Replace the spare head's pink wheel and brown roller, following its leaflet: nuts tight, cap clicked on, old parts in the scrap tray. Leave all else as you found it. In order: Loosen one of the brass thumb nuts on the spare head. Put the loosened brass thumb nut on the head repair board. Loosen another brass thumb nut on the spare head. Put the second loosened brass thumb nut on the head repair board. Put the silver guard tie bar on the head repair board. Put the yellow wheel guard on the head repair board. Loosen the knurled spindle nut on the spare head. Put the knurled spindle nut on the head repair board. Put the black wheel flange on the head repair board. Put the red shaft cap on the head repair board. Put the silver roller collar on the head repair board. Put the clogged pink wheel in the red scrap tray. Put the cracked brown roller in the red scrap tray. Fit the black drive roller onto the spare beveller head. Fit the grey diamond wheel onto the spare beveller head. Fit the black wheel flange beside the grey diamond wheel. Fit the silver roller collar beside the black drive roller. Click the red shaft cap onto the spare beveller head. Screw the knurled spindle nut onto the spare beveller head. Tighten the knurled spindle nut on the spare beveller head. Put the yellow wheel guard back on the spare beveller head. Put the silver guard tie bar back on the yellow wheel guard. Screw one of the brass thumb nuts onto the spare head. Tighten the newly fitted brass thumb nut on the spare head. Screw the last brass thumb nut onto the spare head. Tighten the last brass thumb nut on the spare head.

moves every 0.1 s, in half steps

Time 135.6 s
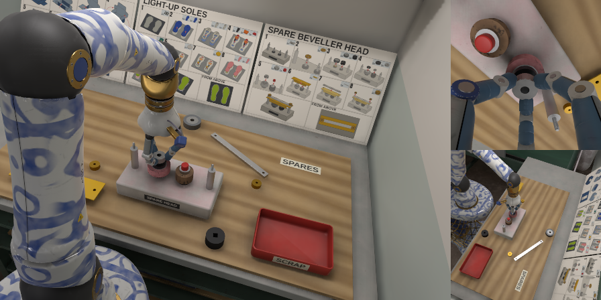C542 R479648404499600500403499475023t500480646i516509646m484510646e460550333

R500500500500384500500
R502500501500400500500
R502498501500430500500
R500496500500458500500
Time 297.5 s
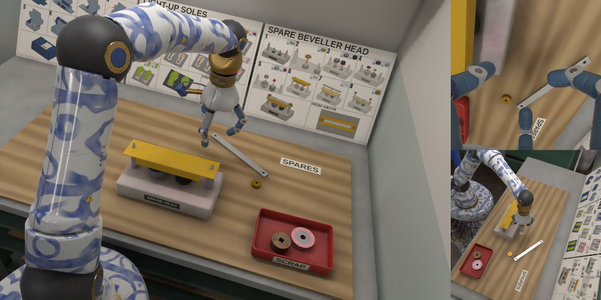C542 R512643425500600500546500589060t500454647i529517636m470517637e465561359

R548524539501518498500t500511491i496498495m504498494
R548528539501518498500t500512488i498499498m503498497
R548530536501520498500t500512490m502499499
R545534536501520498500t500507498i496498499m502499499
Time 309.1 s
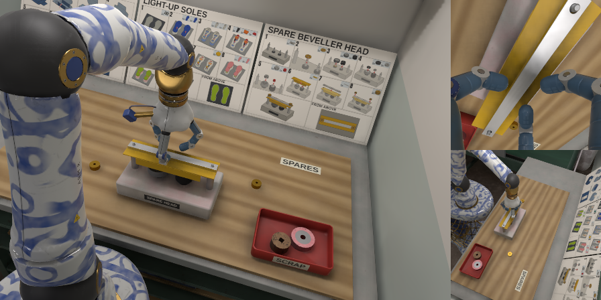C542 R485643404500600501520499598036t500470633i521512631m479512631e459550333

R447480510500482500500t500502500i502501501m498501501
R429486515500468500500
R412494519500452500500t500499501
R402500519500438500500
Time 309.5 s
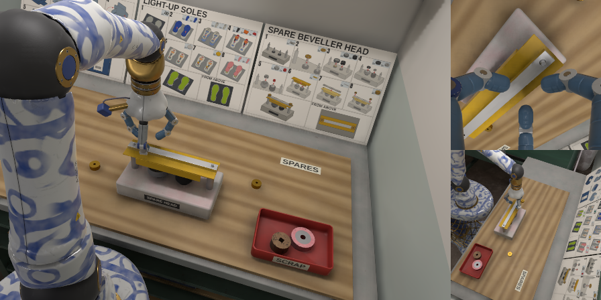C542 R469641407500600500493500600039t500472633i524514633m476514633e457549331

R398510518499432502500
R399522519499430502500
R404536520500430500500
R408546518502430501500
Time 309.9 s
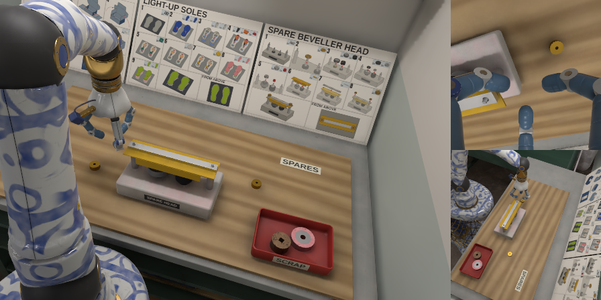C542 R448647411501600500445501583040t500472633i524514633m476514633e453550336

R422560514500434503500
R437572512500438503500e469518542
R458574509502454501500e473518540
R475566505502470501500
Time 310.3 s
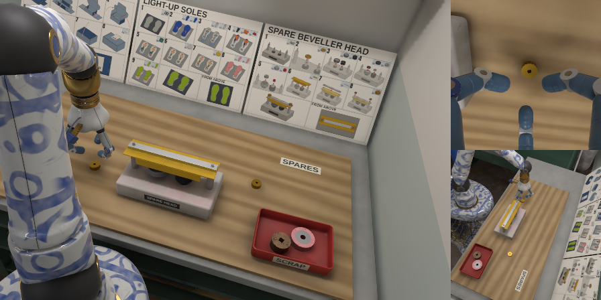C542 R436661413500600499417500555040t500472633i524514633m476514633e447554345

R490550502502484501500
R497538500
R500520497
R501506498500500500500
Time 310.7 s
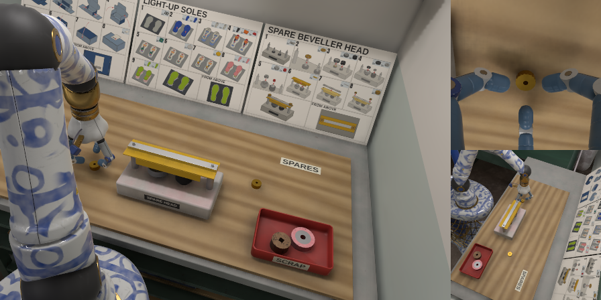C542 R435668413500600500414500551040t500472633i524514633m476514633e446556349

hold
hold
R500510503
R500522503
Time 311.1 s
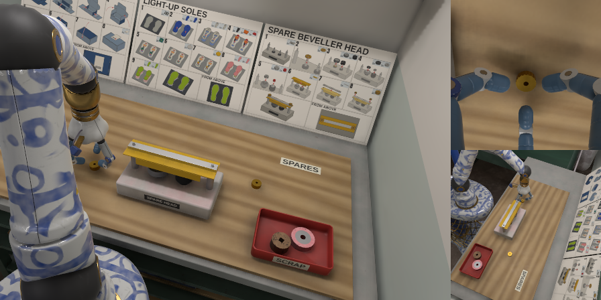C542 R435670413500600500414500551040t500472633i524514633m476514633e445556350

R500528503
R500524500
R500520500
R500518500
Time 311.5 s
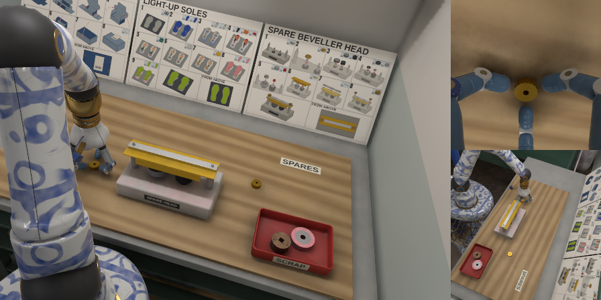C542 R435675414500600500414500551040t500472633i524514633m476514633e445558353

hold
hold
hold
Rt500506500i495497500m505497500
R500500500
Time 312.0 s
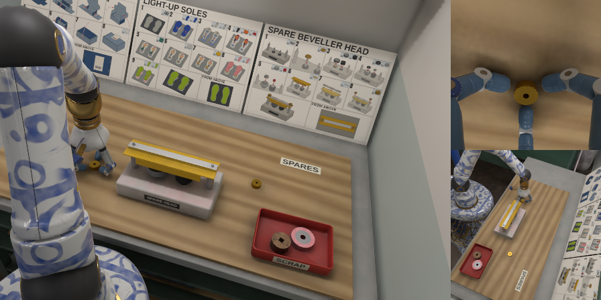C542 R435675414500600500414500551040t500472633i524514633m476514633e444558353

Rt500506500
Ri495497500m505497500
Rt500502500
Rt500503500
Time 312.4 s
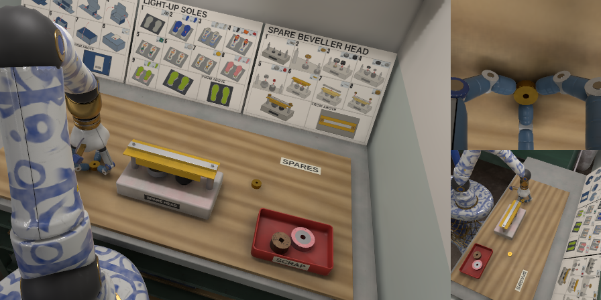C542 R435675414500600500414500551025t500479633i518510633m483510633e444558354

Rt500500499i498499498m502499498
Rt500503497i493496495m507496495
Rt500507494i487493491m513493491
Rt500511494i485492490m515492490
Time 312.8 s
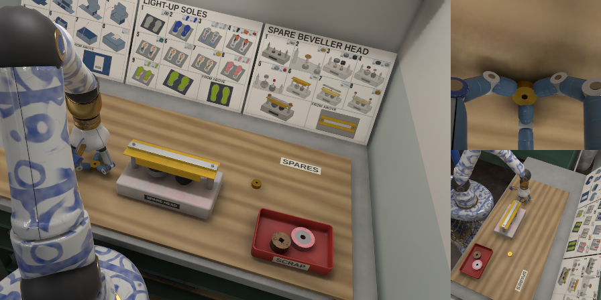C542 R435676414500600500414500551020t500481631i515509631m485508631e444558354

Rt500510495i486492491m514492491
hold
Rt500509495i487492491m513492491
Rt500507496i488493492m511493492
Rt500506496i490494493m510494493
R500490500t500505497i492496495m508495495
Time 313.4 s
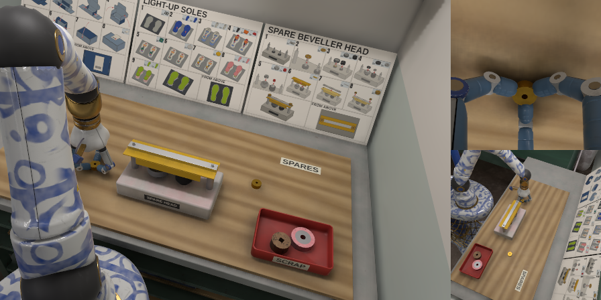C542 R435675414500600500414500551020t500481631i515508632m485508632e444558354

R500474500501498498500t500504497i493496495m507496495
R504456498501484498500t500504498
R508440497500464500500i493496496
R518428497499440502500i493496495
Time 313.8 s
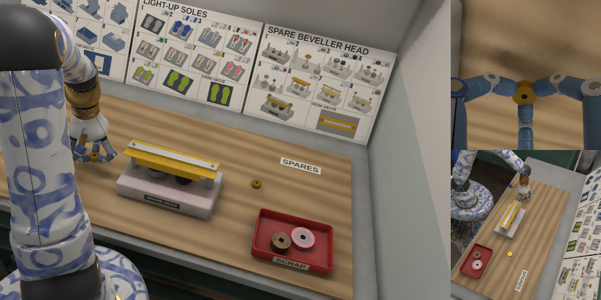C542 R436665413500600500406500535020t500480632i515508632m485508632e447555348

R529422494500418500500
R540424490500404500500
R550428488500398500500
R556434487498398499500t500505497i492496495m507495495
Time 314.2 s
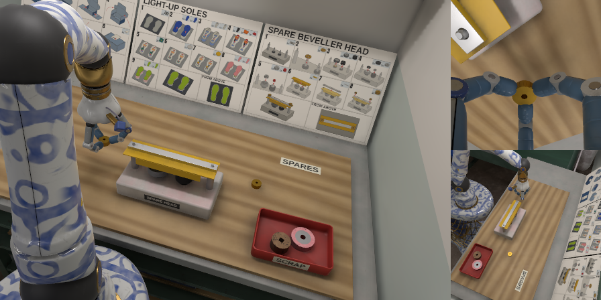C542 R445649411499600501406500466020t500480632i515508632m485508632e453551339

R563440485498400499500
R563448485498410499500
R561458487500426500500t500506497i492495495m508496495
R553468488500448500500
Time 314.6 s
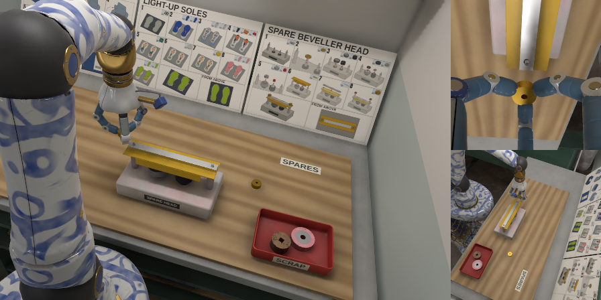C542 R458639408499600500442500419020t500481631i515508632m485508632e457549331

R542478488498472499500m508495495
R526486494498490499500
hold
R503498500
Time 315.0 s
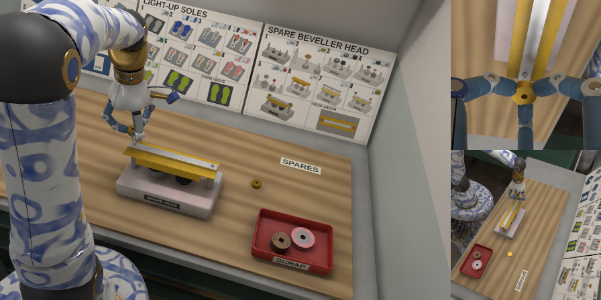C542 R463636407499600500448500414020t500481631i515508632m485508632e458549329

hold
hold
R500512500501500498500
R500524500
R498528499
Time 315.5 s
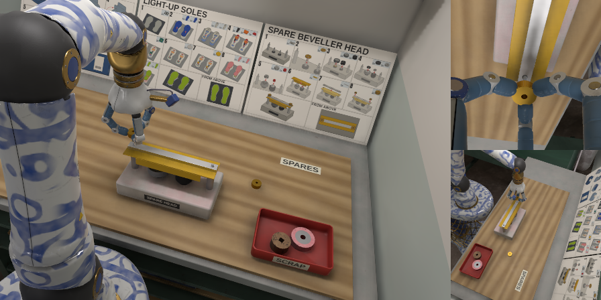C542 R463639407500600500448500414020t500481631i515508632m485508632e458549330

R498528499
R500522497
R500516500
R500512500
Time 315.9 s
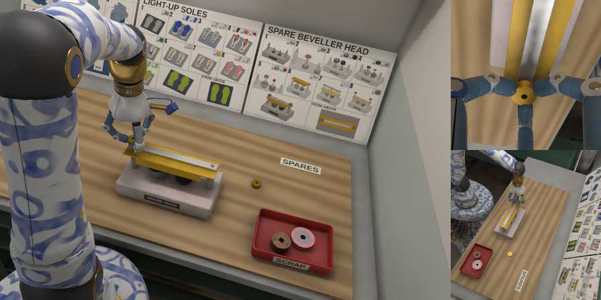C542 R463644407500600500448500414020t500481631i515508632m485508632e458549332

R500510500
hold
hold
R500504500500516500500
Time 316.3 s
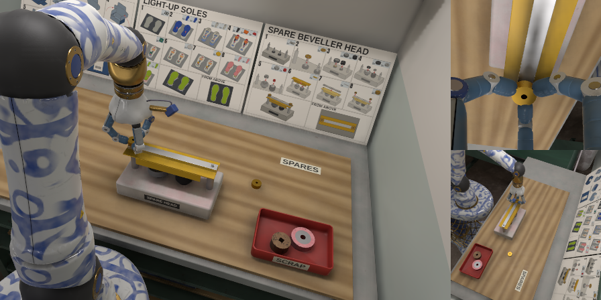C542 R463645407500600500448500414020t500480631i515508631m485508632e458549332

R500504500500538500500
R501504498500572500500
R503502500498600499500
R503502500497614500500
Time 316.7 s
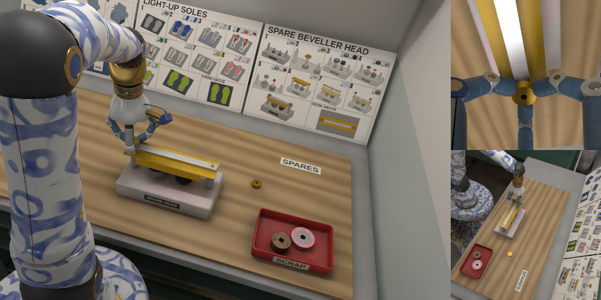C542 R463645407500600501421501439020t500480632i515508631m485508632e458549332

R501502498500620500500
R501502498500622500500
R503502497500622500500
R503502497499622502500
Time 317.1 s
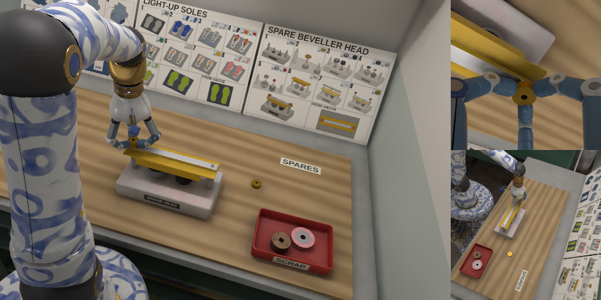C542 R463645407500600500405500531020t500481631i515508631m485508632e458549332

R503502497499622502500
R501502496499622502500i493494495m508493494
R501502496498622499500
R501502496498622499500
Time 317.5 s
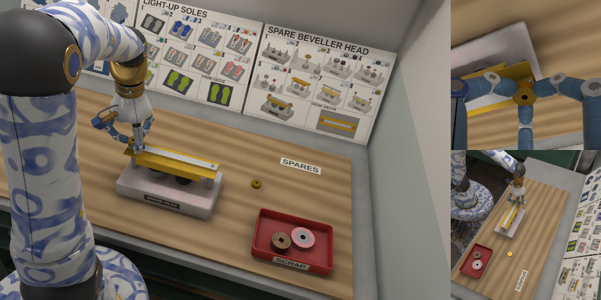C542 R463645408500600500464500593020t500481631i515509632m484509632e457549333

R500502494500622500500
R500502494499622502500
R500502494499622502500
R500502494500622500500
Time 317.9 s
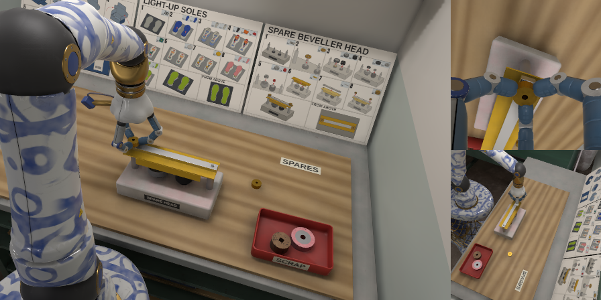C542 R463645408500600500548500588020t500481631i515509632m485509631e457550333

R498500493500622500500e490500497
R497500495500622500500i492493494
R497500495500622500500
R498500496500622500500
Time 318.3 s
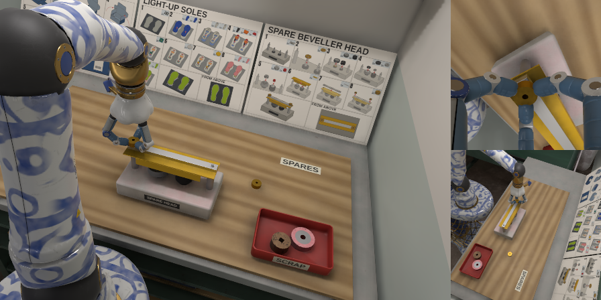C542 R463645407500600501598500518020t500481631i516508632m485509631e456549332

R497500497499622502500
R497500497499622502500
R497500497500622500500
R496500499500620500500t500506496i491494494
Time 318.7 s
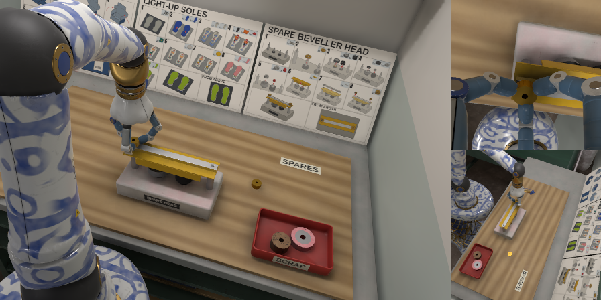C542 R463645407500600501577500436020t500481631i516508632m485508631e455549332

R497500500500612500500m507492494
R497500500500586500500
R497498500500558500500i490494494
R499496502500530500500
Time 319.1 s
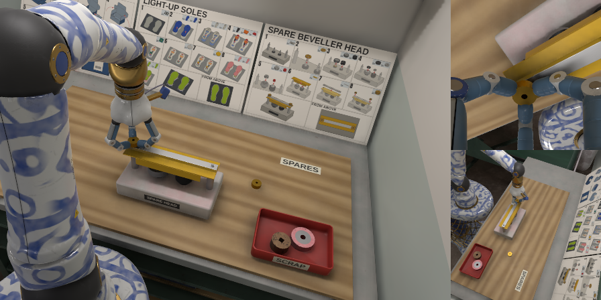C542 R463645407500600501524501403020t500480631i516508631m485508631e455549332

R499492502t500507496i490494493m508493494
hold
Ri491494493
Rt500506496i492494494m507493494
Rm507494495
Rt500504497i494496496m505495496
R499496502t500502499i498499499m502498499
R500500500500498500500t500499500i501500500m499500500
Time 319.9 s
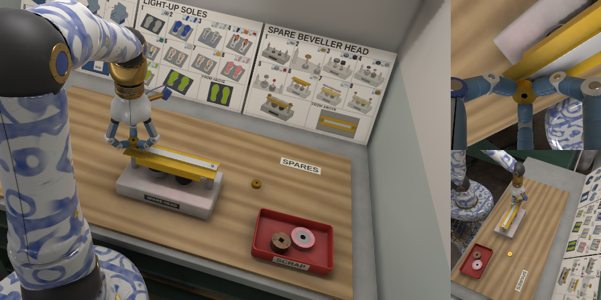C542 R463645407500600501519501402020t500480632i516508632m485508632e455549332

R500500500500484500500t500499500i501501500m499501500
R500500500500462500500t500498500i502501500m498501500
R500500500500430500500t500498500i502501500m498501500
R500500500500402500500t500495500i505502500m495503500
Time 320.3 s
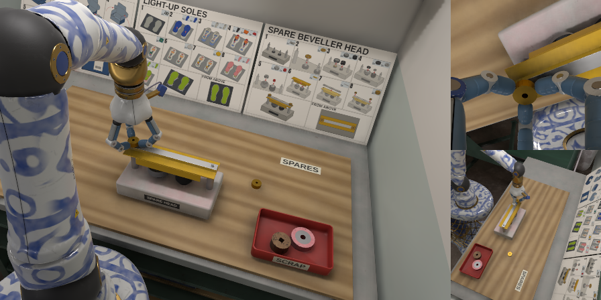C542 R463645407500600501538501408025t500478632i518510633m483509632e455549332

R500500500500386500500i505503500m495503500
R500500500500382500500t500498500i503503500m496503500
R500500500500380500500
R500500500500380500500
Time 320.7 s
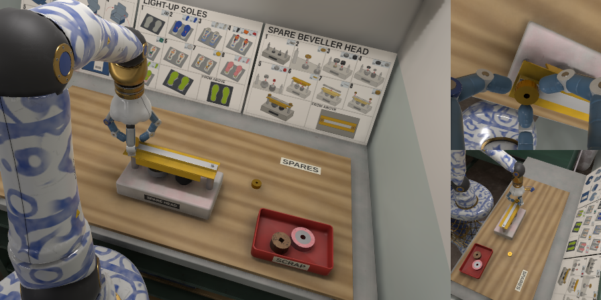C542 R463645407500600500597500476035t500474632i522513632m478512632e456549332

R500500500500380500500
R500498500500380500500
R500498500500380500500
R500500500500380500500
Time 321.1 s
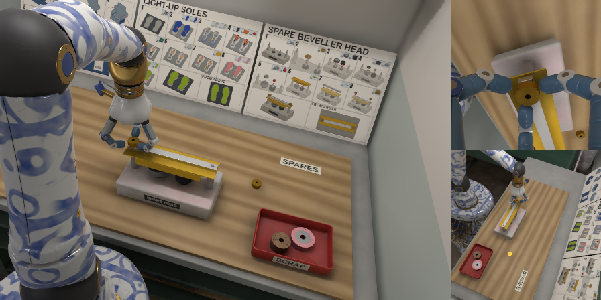C542 R463645407500600500587500550035t500475632i522513632m478513632e456549332

R500500500500378500500
R500500500500380500500
R500500500500380500500
R500500500500380500500
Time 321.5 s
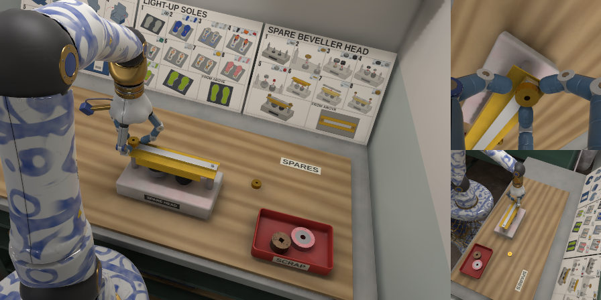C542 R463645407500600500505500600035t500475632i522513632m478513632e457549332

R500500500500380500500
R500500500500380500500
R500500500500380500500
R500500500500380500500
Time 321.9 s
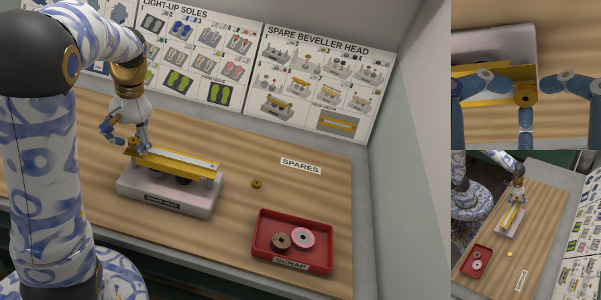C542 R463645407500600500427500568035t500475632i522513632m478513632e457549332

R500498500500378500500
R500498500500378500500
R501500498500380500500
R501500498500380500500
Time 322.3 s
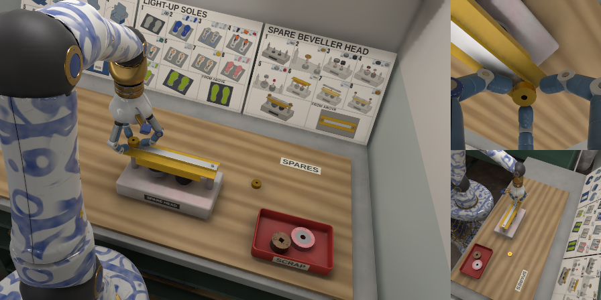C542 R463645407500600500400500497035t500475632i522513632m478513632e458549332

R500500500501384498500
R500500500501390498500t500503500i498499500m502499500
R500500500500414500500t500505500i496497500m504498500
R500498500500442500500
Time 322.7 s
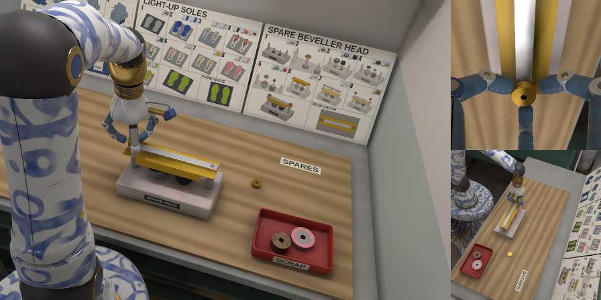C542 R463645407501600500438500421031t500477632i520512633m479512632e458549332

R500500500500472500500t500504500i496497500m504498500
Ri497498500m503498500
R500500500t500503498i493496496m507496496
Rt500511492i483491487m516490487
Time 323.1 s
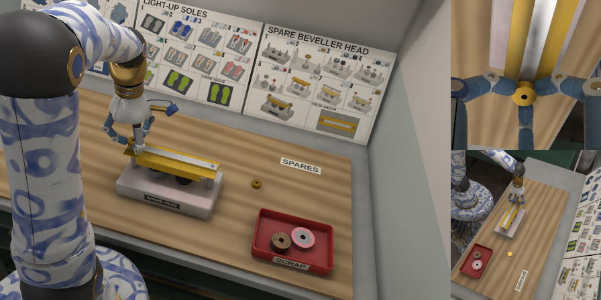C542 R463645407501600500449500414023t500480632i517509632m483510632e458549332

R500500500500504500500t500517488i477487479m522487480
R500498500500518500500t500515489i480489482m520489482
R500498500500538500500t500514490i481489484m518489484
R500498500500570500500t500512492i483490486m517490486
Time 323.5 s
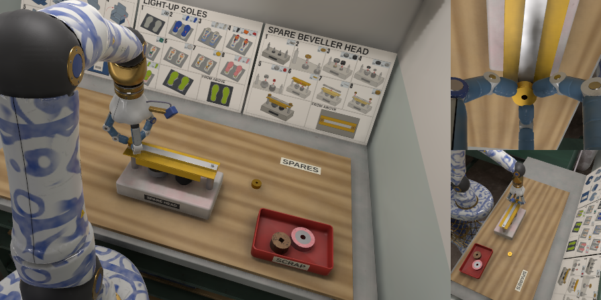C542 R463645407500600500437500422020t500481631i515508631m485509631e458549332

R501498498500598500500t500511493i484491488m515490488
R501498498500614500500t500509494i486492489m513491490
R501498498500618500500i487493491m512492491
R501498498500620500500t500508495i489493491m511493491
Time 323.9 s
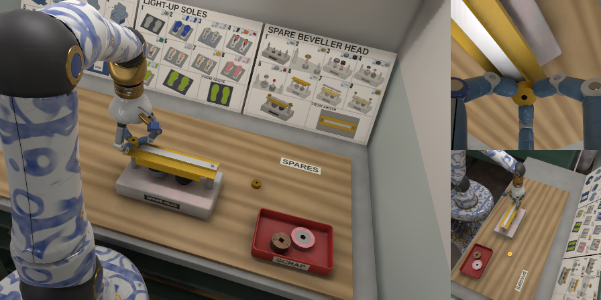C542 R463645407500600500401500488020t500481631i515509631m485509631e458549332

R501498498500620500500t500507495i489494492m511493492
R503498497500622500500i490494492m510493492
R503498497500622500500t500507496i490494493
R501498496499620502500t500506496
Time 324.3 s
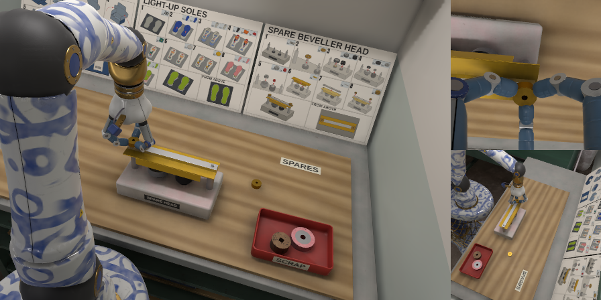C542 R463645407500600500428500569020t500481631i515509631m485510631e458549332

R501498496499620502500i490493492e490500502
R501498496497620500500
R501498496498622499500m510492492
R501498496500622500500t500506496
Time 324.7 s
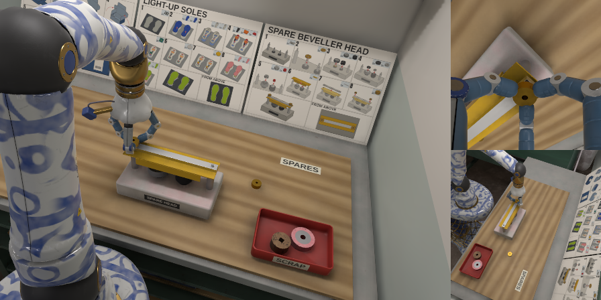C542 R463645407500600499496501600020t500482631i515509631m485510631e456550333

R500498494500620500500
R500498494500620500500
R500498494500620500500m510491492
R500498494500620500500
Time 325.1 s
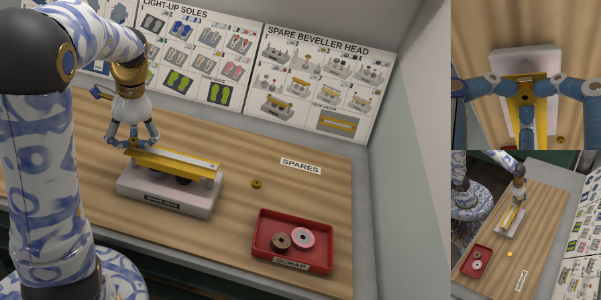C542 R463645407500600500575500567020t500482631i515509631m485510631e456549333

R498498496500622500500t500507496
R498498496500620500500
R497498497500620500500
R497498497500620500500
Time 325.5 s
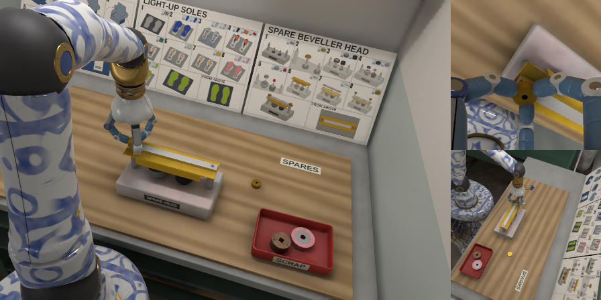C542 R463645407500600500597500474020t500481631i515508631m485510631e455549333

R497498497500620500500
R497498497500618500500
R496498499500610500500t500505497i491495494m507493494
R497498500500586500500t500502499i497498498m503498498
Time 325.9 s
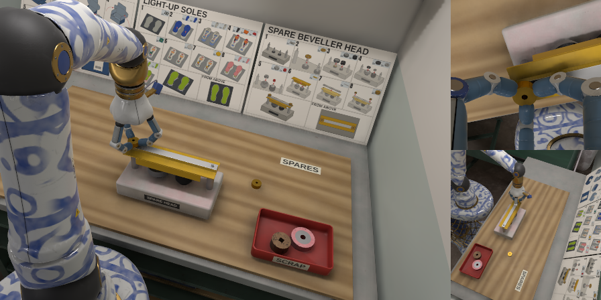C542 R463645407500600500544500410020t500481631i515508631m485509631e455549332

R497498500500554500500t500499500i501500500m499500500
R497498500500510500500t500499500i501501500m499501500
R498498499500470500500t500498500i501501500m498501500
R500500500500432500500t500497500i501501500m497501500
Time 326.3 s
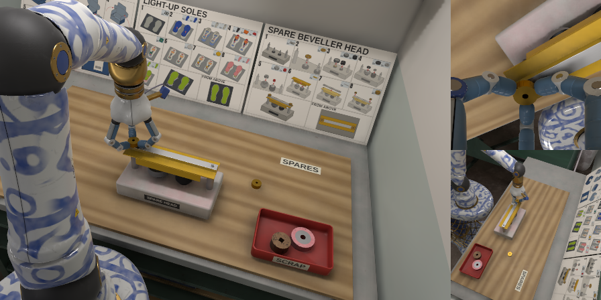C542 R463645407500600500532500405024t500479631i517510632m484510631e455549332

R500500500500402500500t500496500i503502500m496502500
R500500500500386500500i503501499
R500498500500380500500i503502499
R501498498500380500500i502501500m498501500
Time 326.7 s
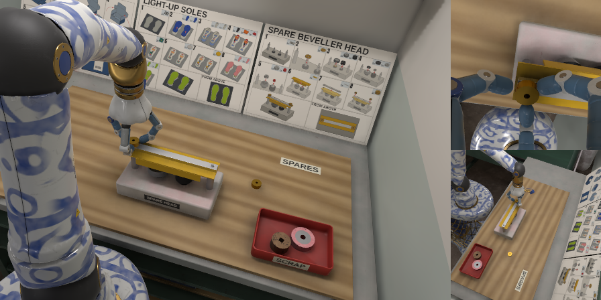C542 R463645407500600500589500455031t500476631i520511631m481512631e455549332

R500500500500380500500t500499501m498500501
R500500500500380500500i501501501m498500501
R502500501499378502500
R502498501499378502500
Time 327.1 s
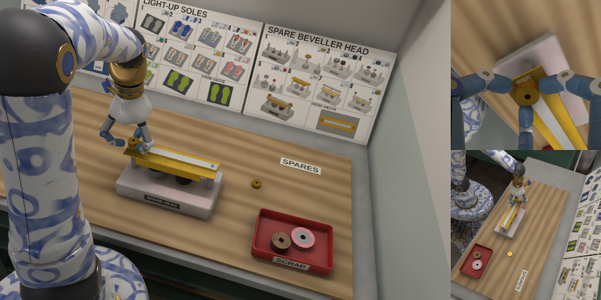C542 R463645407500600500591500541034t500475632i521512632m479512632e456549332

R500500500500380500500
R498500499502380501500
R500500500500380500500
R502500501500380500500
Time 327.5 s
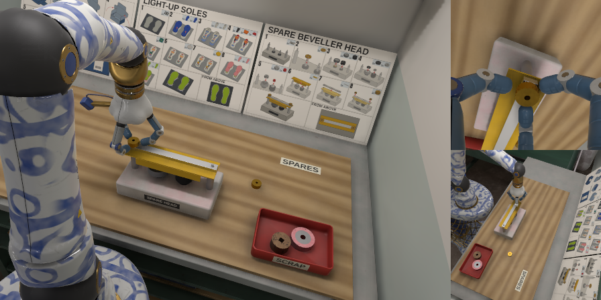C542 R463645407500600500527500596034t500475632i522513632m479512632e457549332

R500500500500380500500
R500498500500378500500
R500498500500380500500
R500500500500380500500
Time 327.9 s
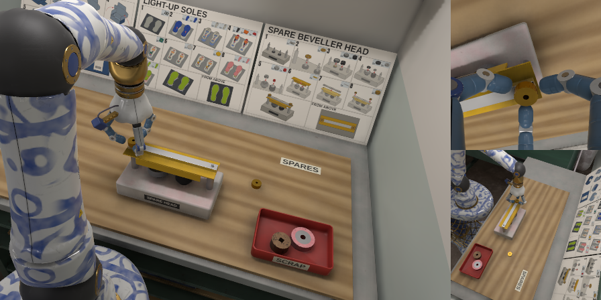C542 R463645407500600500443500582034t500475632i522513632m479512632e457549333

R500500500500380500500
R500500500500380500500
R500500500500380500500
R500500500500378500500
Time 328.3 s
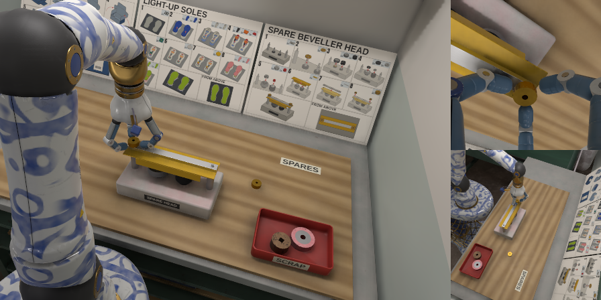C542 R463645407500600500402500519034t500475632i522513632m479512632e458549333

R501498498500380500500
R500498500500382500500
R500500500500390500500t500503500i498499500m502499500
R500500500502414501500t500506500i496498500m504498500
